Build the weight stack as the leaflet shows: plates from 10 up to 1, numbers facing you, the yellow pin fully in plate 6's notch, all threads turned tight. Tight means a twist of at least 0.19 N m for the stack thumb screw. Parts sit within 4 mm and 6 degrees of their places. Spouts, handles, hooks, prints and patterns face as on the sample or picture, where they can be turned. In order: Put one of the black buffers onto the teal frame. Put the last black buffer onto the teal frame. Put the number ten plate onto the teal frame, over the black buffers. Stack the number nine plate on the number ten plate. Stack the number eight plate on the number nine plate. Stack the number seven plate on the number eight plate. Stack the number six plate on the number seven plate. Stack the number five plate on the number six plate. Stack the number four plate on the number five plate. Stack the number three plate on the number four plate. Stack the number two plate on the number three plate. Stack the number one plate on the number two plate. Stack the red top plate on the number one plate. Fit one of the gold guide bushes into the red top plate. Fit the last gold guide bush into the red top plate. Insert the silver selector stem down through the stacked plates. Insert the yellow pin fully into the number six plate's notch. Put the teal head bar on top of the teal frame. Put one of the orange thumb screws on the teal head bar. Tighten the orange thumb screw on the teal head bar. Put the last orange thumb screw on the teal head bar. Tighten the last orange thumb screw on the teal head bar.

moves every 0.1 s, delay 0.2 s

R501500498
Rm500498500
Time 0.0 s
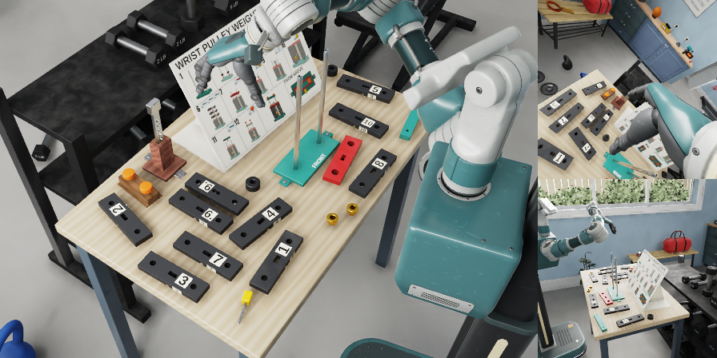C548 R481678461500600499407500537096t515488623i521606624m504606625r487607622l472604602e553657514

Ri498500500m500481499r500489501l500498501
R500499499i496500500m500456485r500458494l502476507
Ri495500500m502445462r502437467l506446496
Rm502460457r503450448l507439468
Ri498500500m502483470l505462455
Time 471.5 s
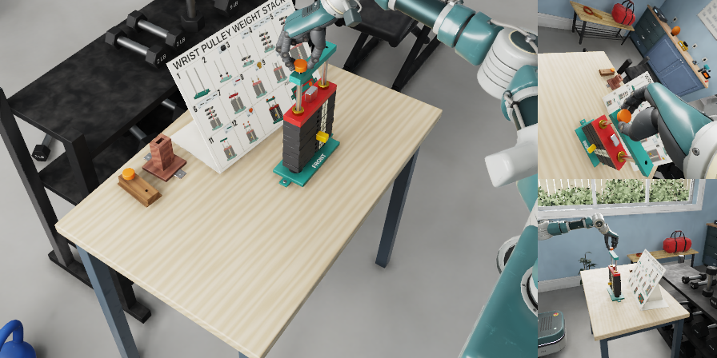C548 R514692503498600499400498507021t515529624i524565625m506565624r490543556l478542551e600653450

R501501499
R501499499
R501498499
hold
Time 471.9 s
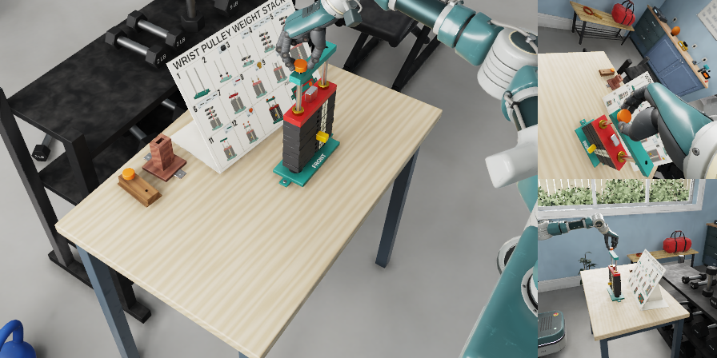C548 R514692503499600499400499507021t515529624i524565625m506565624r490543556l478542551e600653450

hold
hold
hold
hold
R501499497
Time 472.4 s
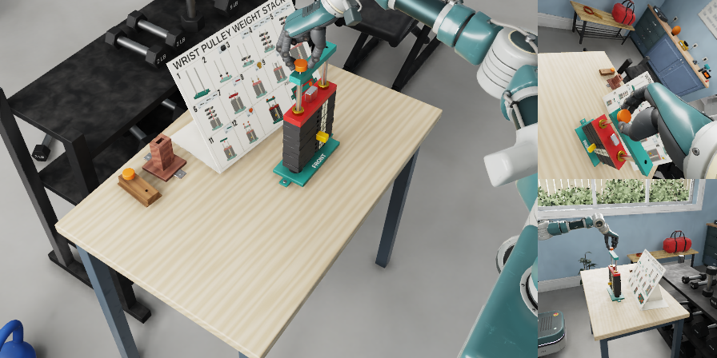C548 R515691503499600499400499507021t515529624i524565625m506565624r490543556l478542551e600653450

R501500497
R501501498
hold
hold
R500499498
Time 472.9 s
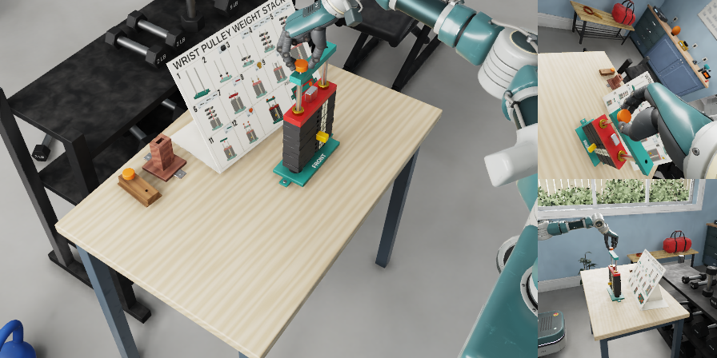C548 R515692503499600499400499507021t515529624i524565625m506565624r490543556l478542551e601653450

R499497498
R499498498
R499499498
R500501498
R500501498
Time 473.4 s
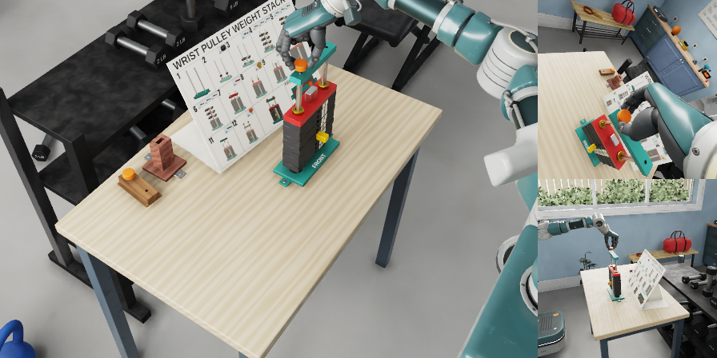C548 R514691503499600499400499507021t515529624i524565625m506565624r490543556l478542551e600653450

hold
hold
R501498498
R502496499
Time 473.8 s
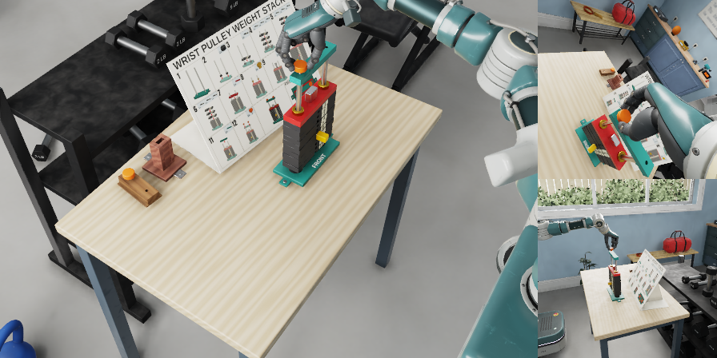C548 R514692503499600499400499507021t515529624i524565625m506565624r490543556l478542551e600653450

Re500496500
R502499499
R502501498
R501502498
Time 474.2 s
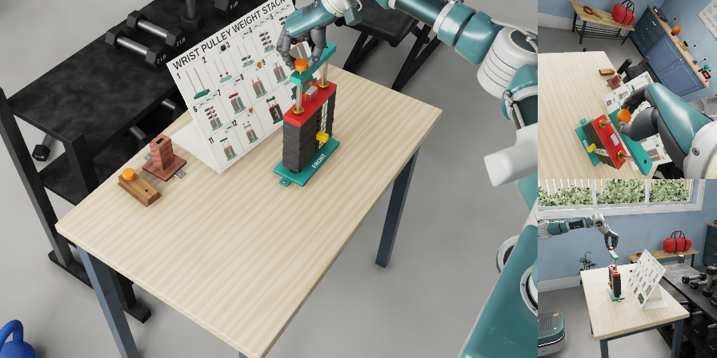C548 R515691503499600499400499507021t515529624i524565625m506565624r490543556l478542551e600653450

hold
hold
R500499499
R500498499
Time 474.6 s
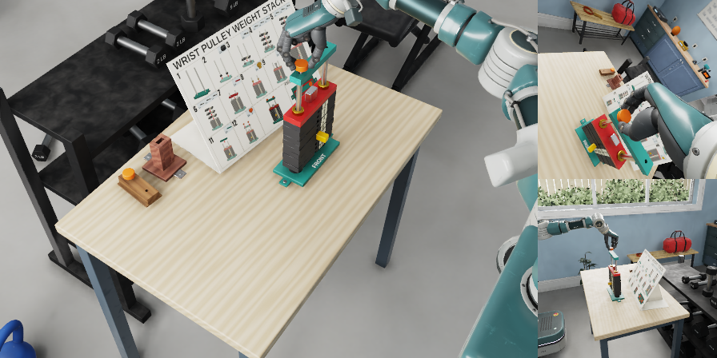C548 R515691503499600499400499507021t515529624i524565625m506565624r490543556l478542551e600653450

R500498499
R500499499
R500500499
R500501498
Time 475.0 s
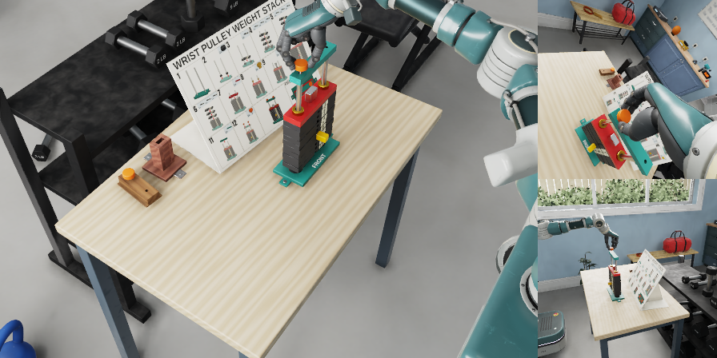C548 R515691503499600499400499507021t515529624i524565625m506565624r490543556l478542551e600653450

hold
hold
hold
R501499498
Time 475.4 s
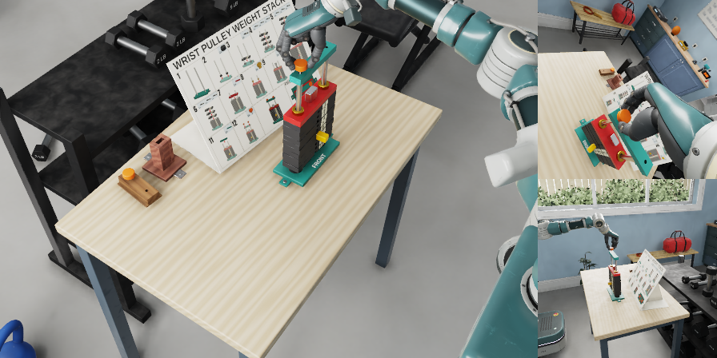C548 R514691503499600499400499507021t515529624i524565625m506565624r490543556l478542551e600653450

R500497498
hold
R500497497
R500499496
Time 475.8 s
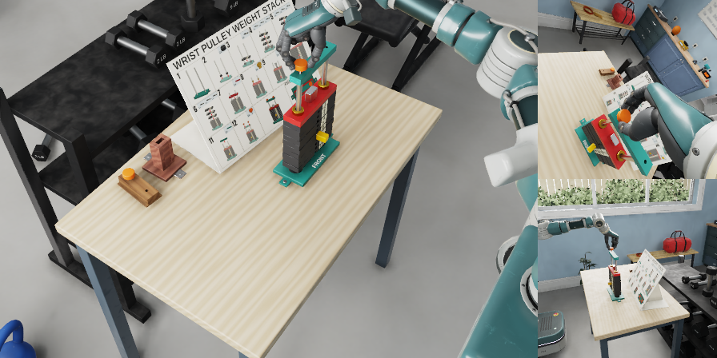C548 R514691503499600499400499507021t515529624i524565625m506565624r490543556l478542551e600653450

hold
R500501497
R500501498
R500502498
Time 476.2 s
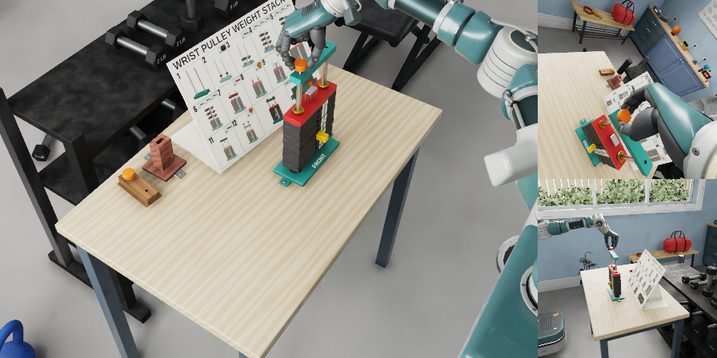C548 R514691503499600499400499507021t515529624i524565625m506565624r490543556l478542551e600653450

hold
hold
R500499498
hold
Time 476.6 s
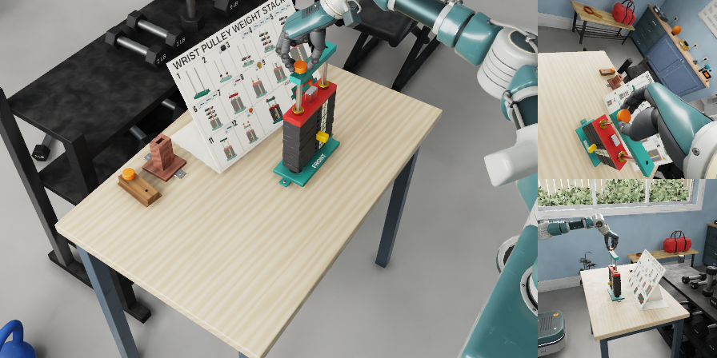C548 R514692503499600499400499507021t514529624i524565625m505565624r490543556l478542551e600653450

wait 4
R500500497
hold
hold
R500500498500508500500
R500500498500517500500
R500500498500527500500
R500500498500533500500
R500500498500528500500
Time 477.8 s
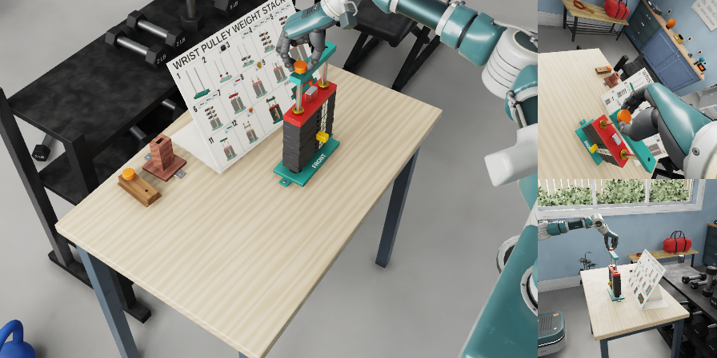C548 R514692503499600499403499523021t514529624i524565625m506565624r490543556l478542551e604653450

R499500498500519500500
R499500498500509500500
hold
R500500499
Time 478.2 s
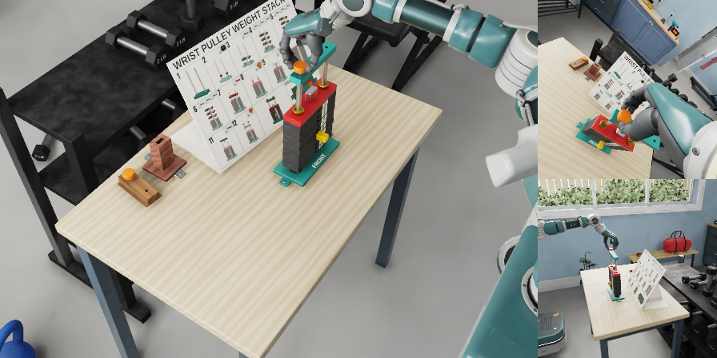C548 R514692503498600499417499556021t514529624i524564625m506565624r490543556l478542551e607652449

Rt504520494m501492498
Rt503515496i498492498m501494499
Rt501505499i499497499m500498499
Rt499500500i500501500m499500500
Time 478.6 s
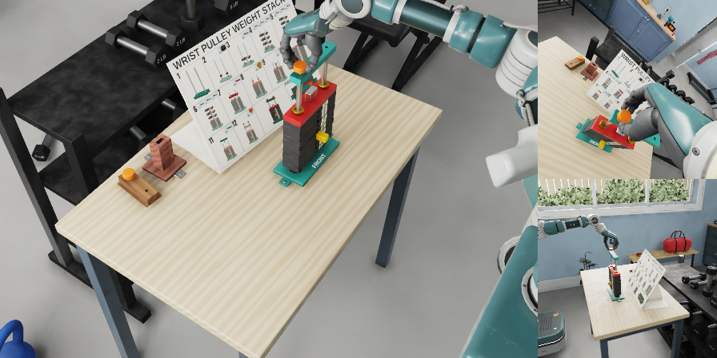C548 R514692503498600499417499556022t514528624i524565625m506565624r490543556l478542551e607652449

Rt499499500m499502500
Rt500499500i500502500m500503500
Rt500499500i500503500m500503500
Rt501495500i500507500m500506500r500499501l500499501
Rt501489500i500510500m500510501r500498504l500498504
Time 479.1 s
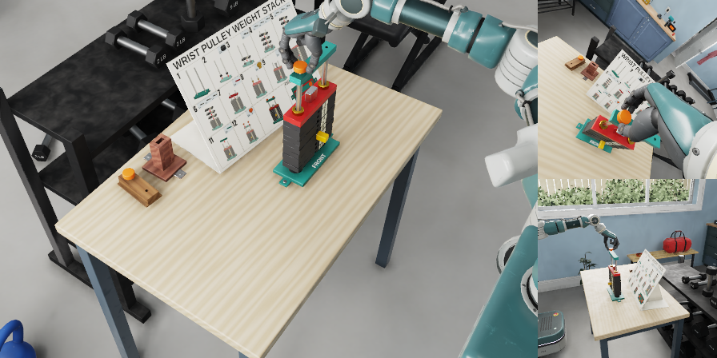C548 R514693503498600499417499556028t513525624i524568625m506568624r490543556l478542551e607652450

Rt501491500m501508501r500499503l500499503
Rt501495500r500499507l501499505
hold
Rt501500500l501499504
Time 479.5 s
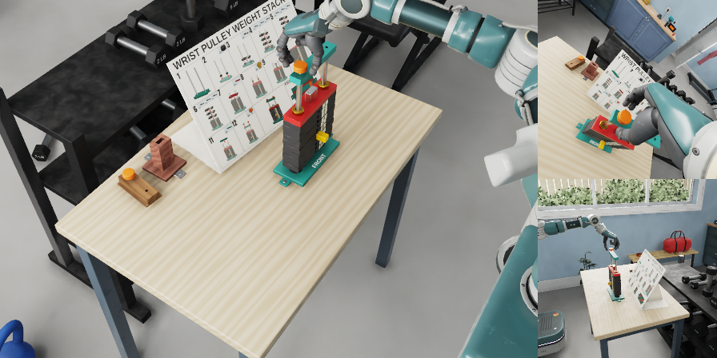C548 R514693503498600499417499556046t514516624i524577625m506577625r490541561l478540555e607652449

R500499498r500500502
R499499499r500500502
R498498500l500500501
R496498502
R496497503
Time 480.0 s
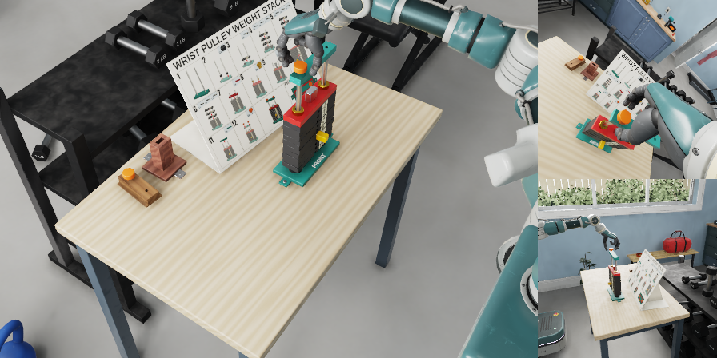C548 R514692503498600499417499556046t515516624i524577625m506577625r490540566l479539559e606652450

R495497503
R495497502
Rt500501500
R499498499
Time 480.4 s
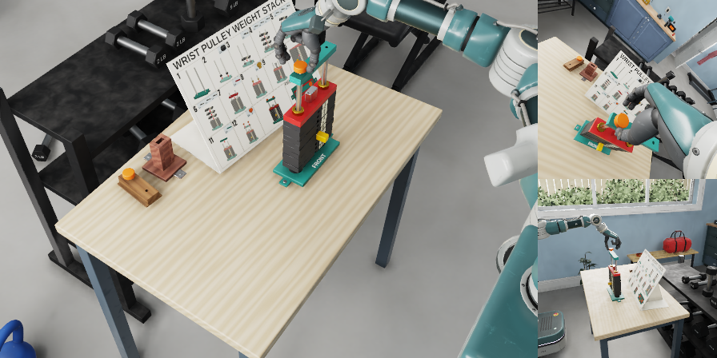C548 R512692505499600499417499556048t515514625i524577625m506577625r490540566l478539560e603652450

Rt500504499
Rt500505499
hold
R497499496t500506500
R494499494t500507500
R492499494t500508500
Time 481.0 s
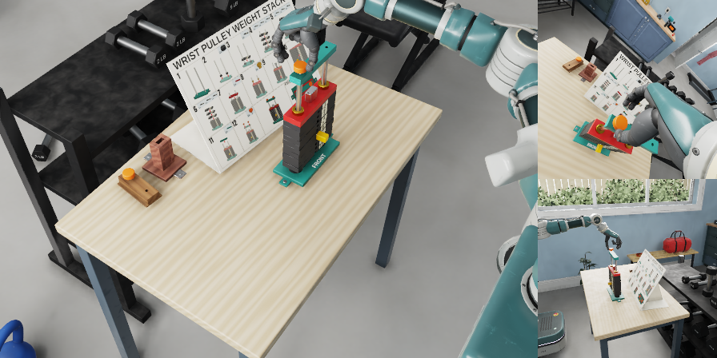C548 R511692505498600499417499556049t514513624i524577625m506577625r490540566l478539560e603652450

R491499495
R490499497t502510499
R490499499t501512499
R491499502t500513499
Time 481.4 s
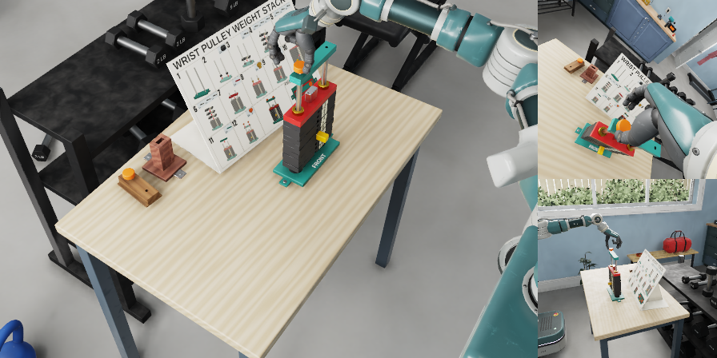C548 R508691503498600499417499556051t516511625i524577625m506577625r490540566l478539560e601652450

R493499505t497511499
R496500506
R497500506t496502500
R498499506t496499500
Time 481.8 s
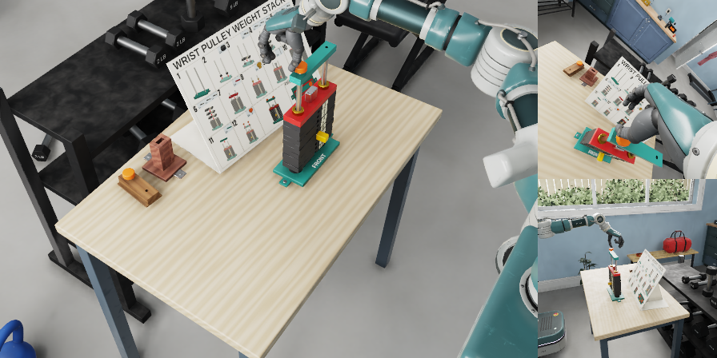C548 R504691505498600499417499556038t518524624i524577625m506577625r490540566l478539560e596652450

R499499506t497496500
R501499506t498495500
R503499506t498495500
R505499506t499494501
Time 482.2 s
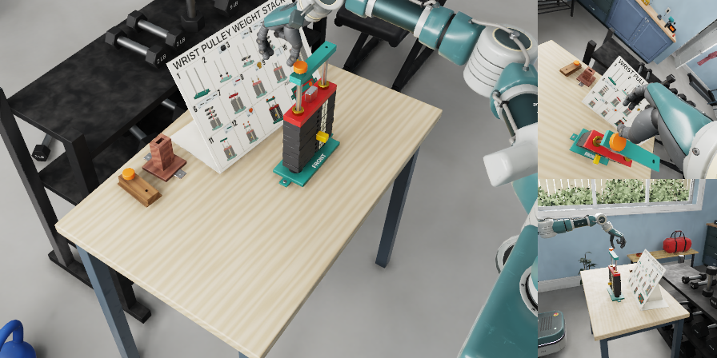C548 R504691509498600499417499556040t514522624i524577625m506577625r490540566l478539560e594652450

R507500505t499494501
R509499503t500494501
R510499501t500494500
R510499498t501494500
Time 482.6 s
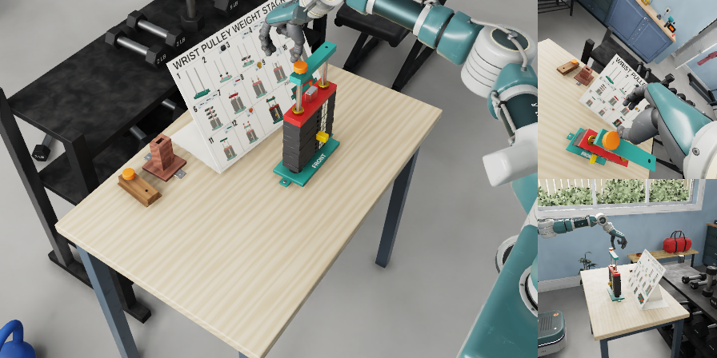C548 R506692512498600499417499556043t513519624i524577625m506577625r490540566l478539560e594652450

R509499495t501495500
R508499494t502495500
R507499493t502496501
R505499492t502499501
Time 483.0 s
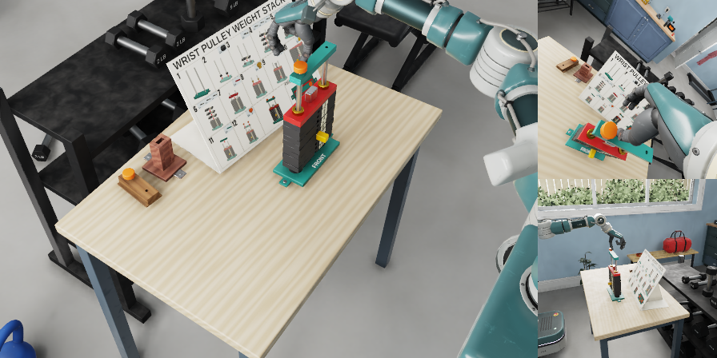C548 R510692511498600499417499556048t513514624i524577625m506577625r490540566l478539560e598652450

R504499491t503500500
R503499490t503502500
R501499489t503502500
R499499490t503503500
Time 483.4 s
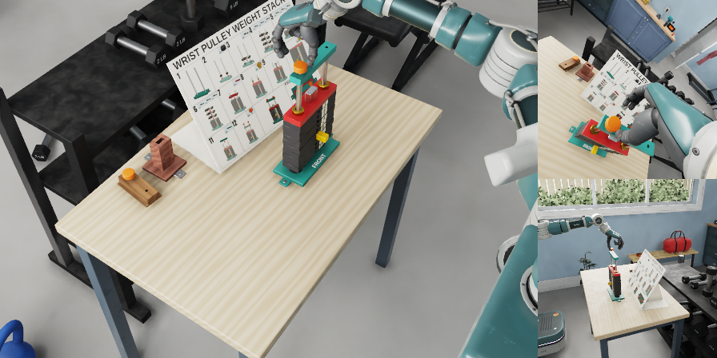C548 R512692508498600499417499556049t514513624i524577625m506577625r490540566l478539560e602653450

R497499490500501500500
R495499491t503504500
R494499492t503505500
R492499493t503506500
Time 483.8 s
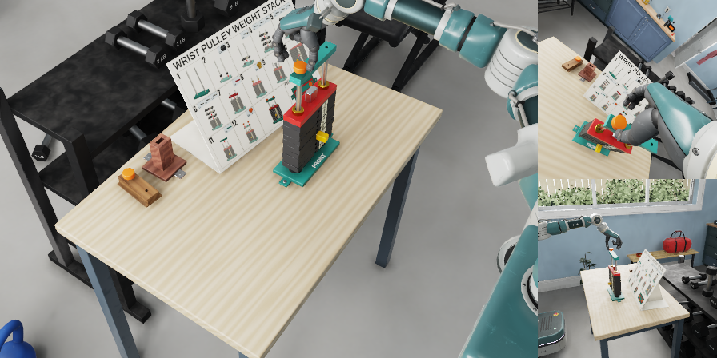C548 R511692505498600499417499556049t514513625i524577625m506577625r490540566l478539560e603653450

R491500495
R490500498t501508499
R491499500t500508499
R492499502t498508499
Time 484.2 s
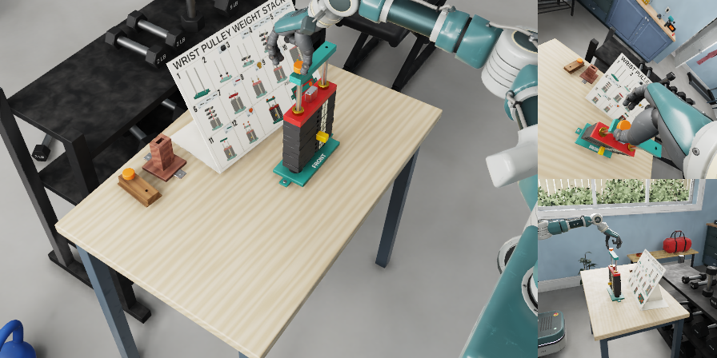C548 R507692503499600499417499556048t519514625i524577625m506577625r490540566l478539560e600653450

R494499504
R495499505t497503500
R497499506t496502500
R498499507t495501500
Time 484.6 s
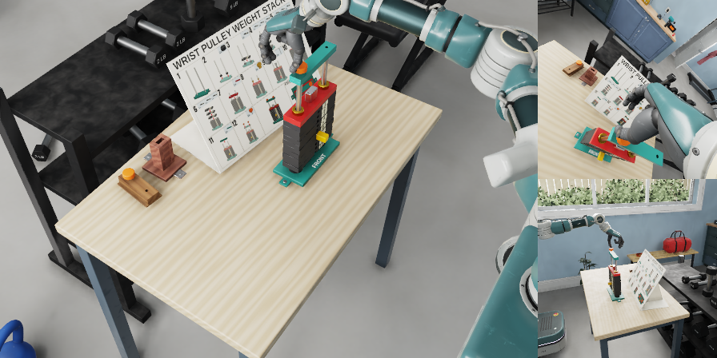C548 R504692505498600499417499556042t519520624i524577625m506577625r490540566l478539560e596653450

R500499508t494499500
R502499508t494497500
R503499507t495496500
R505499505t497494500
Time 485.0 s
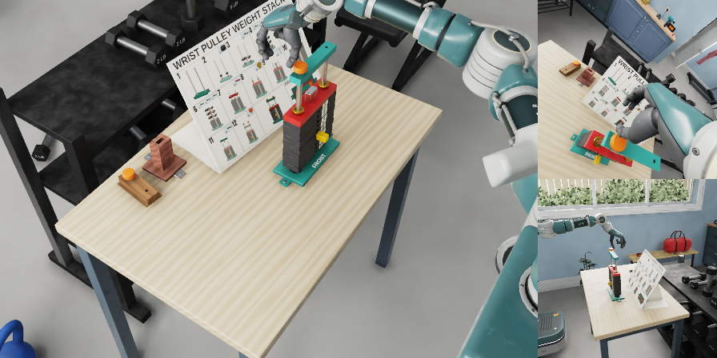C548 R504692509498600499418499557040t514522624i524577625m506577625r490540566l478539560e593653450

R507499504t498494500
R509500502t499494500
R510500500t500493500
R509499498t501494501
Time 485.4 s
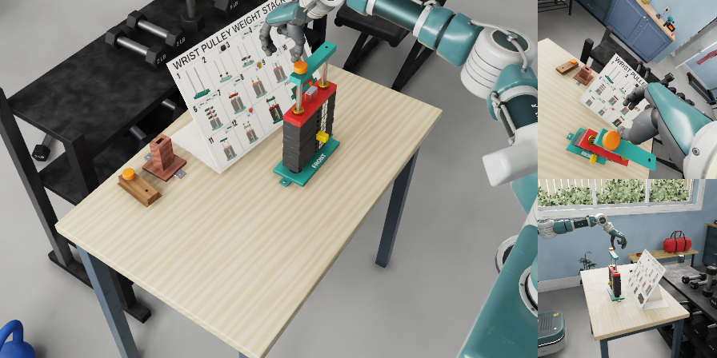C548 R506692512498600499418499557043t512519624i524577625m506577625r490540566l478539560e594653450

R508499496t502495501
R508499494t503497501
R508499493
R506499492t503500500
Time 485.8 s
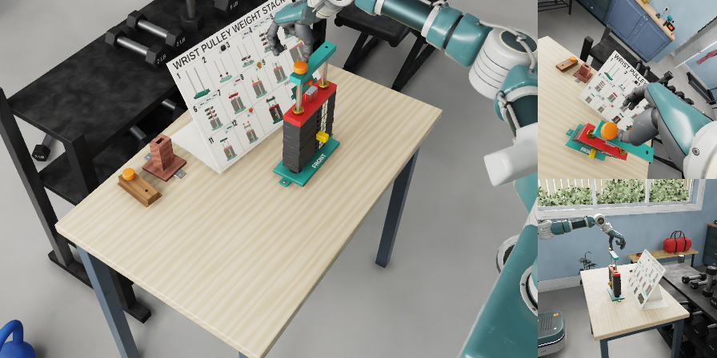C548 R510692511498600499417499557049t512513625i524577625m506577625r490540566l478539560e598653450

R504499491t503501500
R502499490t503502500
R501499490
R499499490t504503500
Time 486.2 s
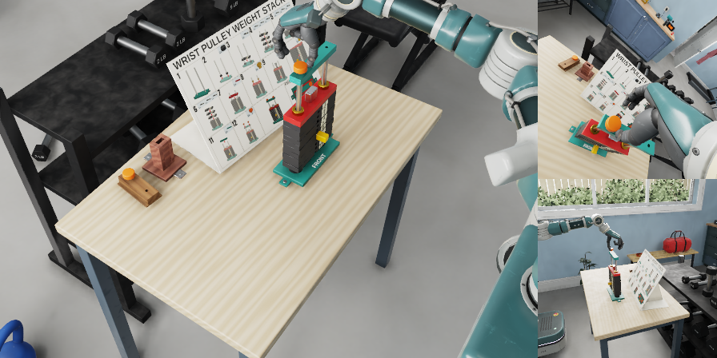C548 R512692508498600499417499556049t514513625i524577625m506577625r490540566l478539560e602653450

R497499490
Rt504504500
hold
R499499498t502505499
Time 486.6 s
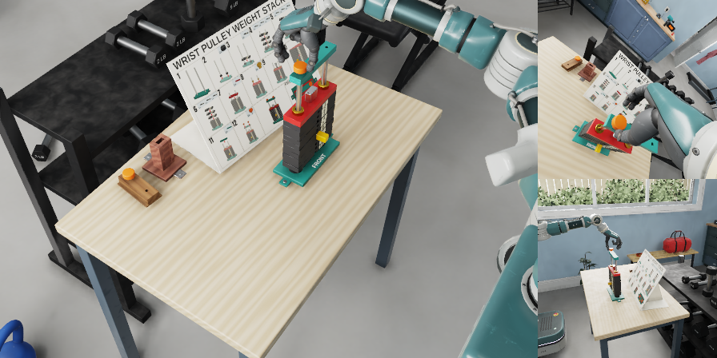C548 R511692505499600499417499556049t516513625i524577625m506577625r490540566l478539560e603654450

Rt502506499
Rt502507499
R497498496
R494498494t501508500
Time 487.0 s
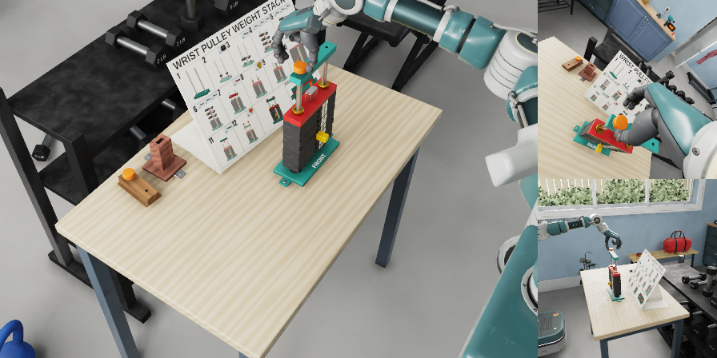C548 R511692505499600499417499556049t516513624i524577625m506577625r490540566l478539560e603654450

R491498493
R490498495t501509499
R490499498t501510499
R492499501t499509499
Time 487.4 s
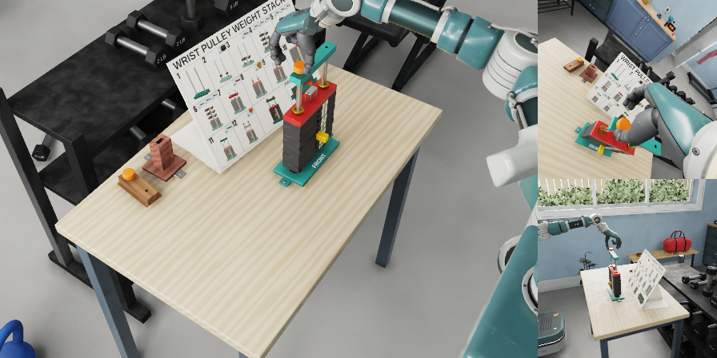C548 R509692503499600499417499556048t517514625i524577625m506577625r490540566l478539560e601654450

R493499503t497508499
R494499504
R495499505t496502500
R496499506t495500500
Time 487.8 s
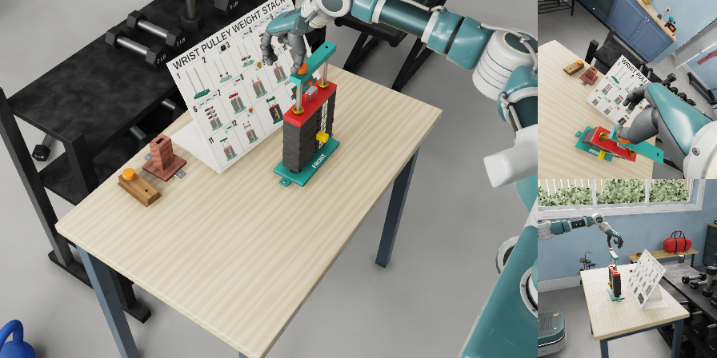C548 R504692504498600499417499556040t519522624i524577625m506577625r490540566l478539560e597654450

R498499507t494498500
R500499508t494497500
R502499507t495496500
R503499506t496494501
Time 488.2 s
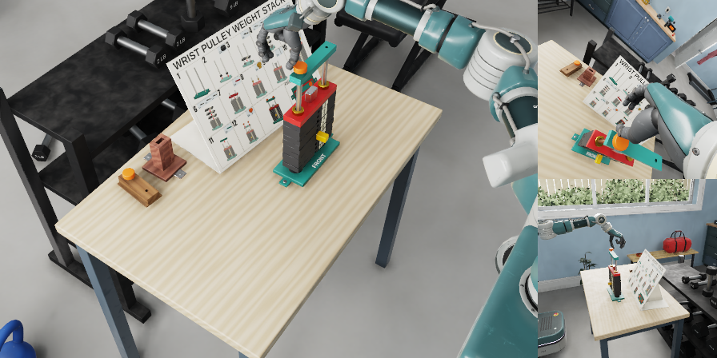C548 R503692508498600499418499557039t515523624i524577625m506577625r490540566l478539560e594654450

R505499505t497494501
R507499505t498493501
R509500503t499493500
R510500500t500493500
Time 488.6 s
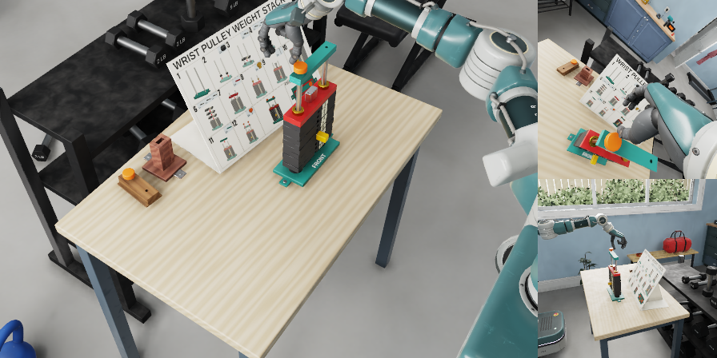C548 R505692511498600499417499556042t513520624i524577625m506577625r490540566l478539560e593654450

R510499497t501494500
R509499495t502494500
R508499494t503496500
R507499494t503498500
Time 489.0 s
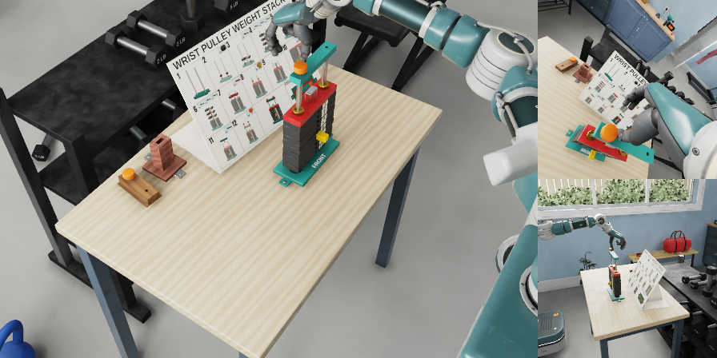C548 R509692511498600499417499556048t512514624i524577625m506577625r490540566l478539560e597654450

R505499492t503500500
R504499491t503501500
R503499490t503502501
R501499490t503503501
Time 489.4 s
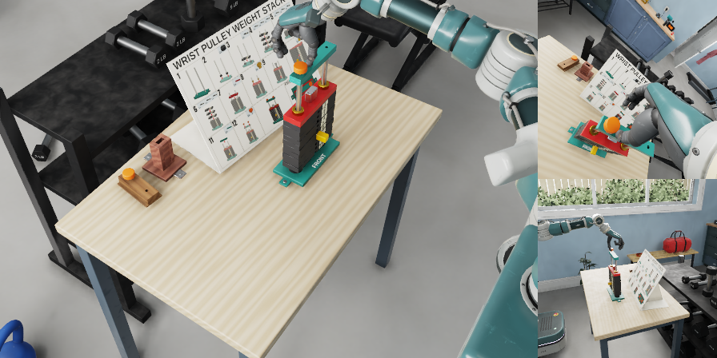C548 R512692509498600499417499556049t514513624i524577625m506577625r490540566l478539560e601654450

R499499490
R497499490t503504500
R495499490t504504500
R493499492
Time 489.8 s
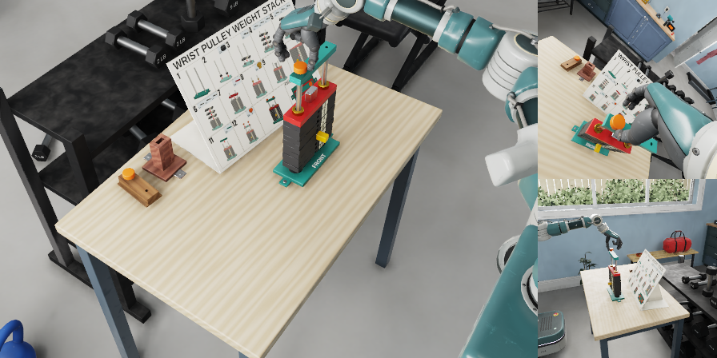C548 R512692506498600499417499556049t514513625i524577625m506577625r490540566l478539560e603654450

R492499494t503506499
R491499495
R491499498t501508499
R491499500t499507499
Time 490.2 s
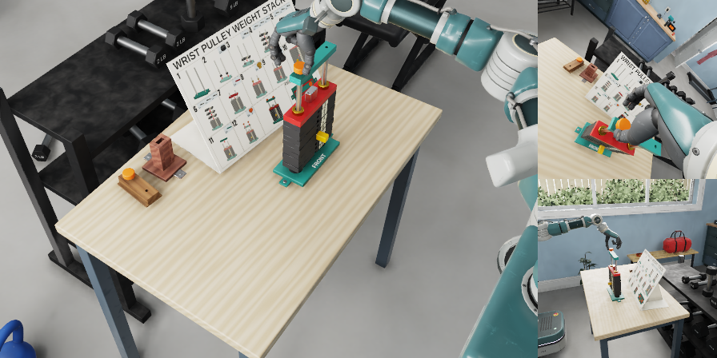C548 R509692503499600499417499556049t518513625i524577625m506577625r490540566l478539560e601654450

R492499502t498507499
R493499504t496505499
R495498505t496503500e489497501
R496498506t495502500e491496500
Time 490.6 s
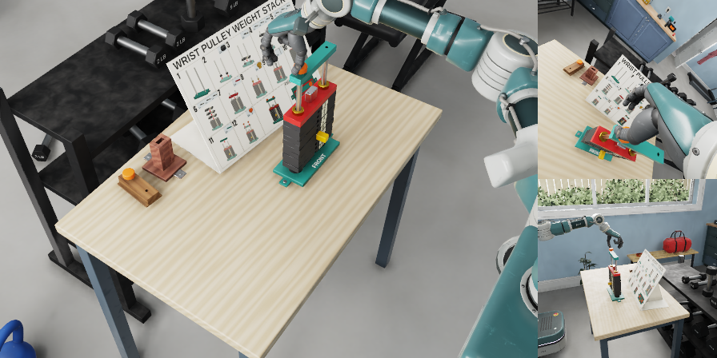C548 R505692504499600499417499556043t519519624i524577625m506577625r490540566l478539560e597655450

R498499507t495501500
R500500508t494499500
R502499508t494497500
R504499507t495496500
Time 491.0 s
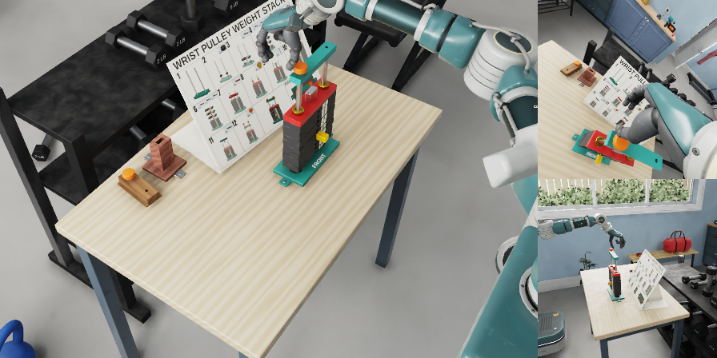C548 R503692508498600499418499557040t516522624i524577625m506577625r490540566l478539560e594653450

R506499506t497495500
R507500504t498494501
R508500502t500493501
R509499500t501493501
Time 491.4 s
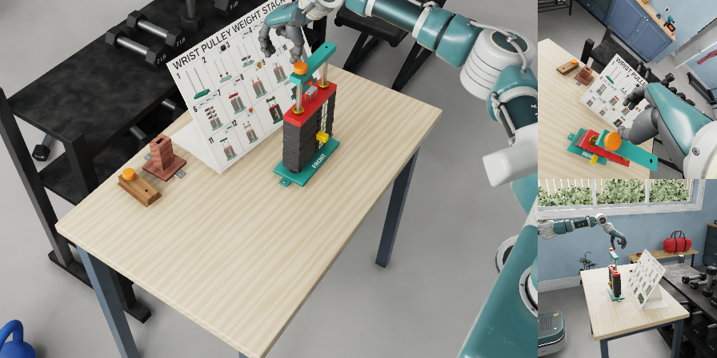C548 R505692511498600499417499556042t512520624i524577625m506577625r490540566l478539560e593653450

R510499498
R509499496t502494500
R508499494t503495500
R507499493t504497500
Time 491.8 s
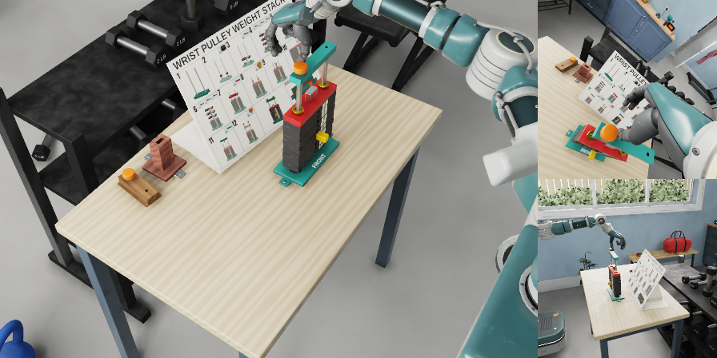C548 R509692512498600499417499556047t512515624i524577625m506577625r490540566l478539560e597654450

R505499492
R504499491t504500500
R503499490t504501500
R501499489t503502500
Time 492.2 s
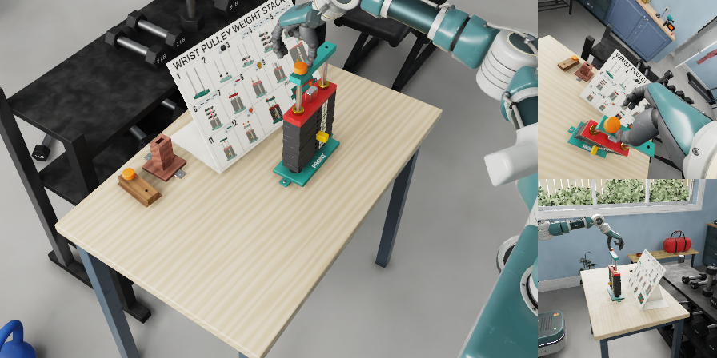C548 R512692509498600499417499556050t514512624i524577625m506577625r490540566l478539560e601654450

R499499490t503503500
R498499491t503504500
R498499493t503505500
Rt502506500
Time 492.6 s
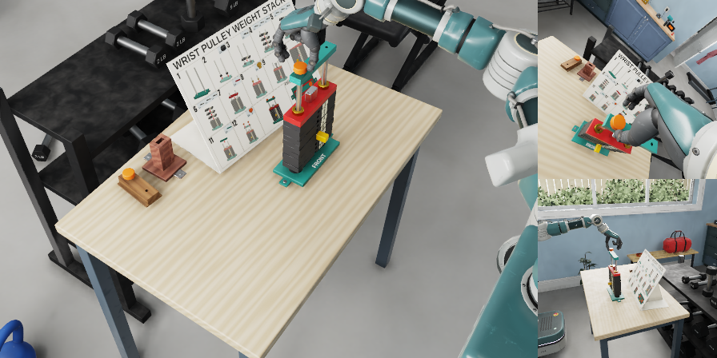C548 R511692505498600499417499556050t515512624i524577625m506577625r490540566l478539560e603654450

hold
Rt501506500
R499499498t501507500
R496499496
R494499494t501507500
R492499494t501508500
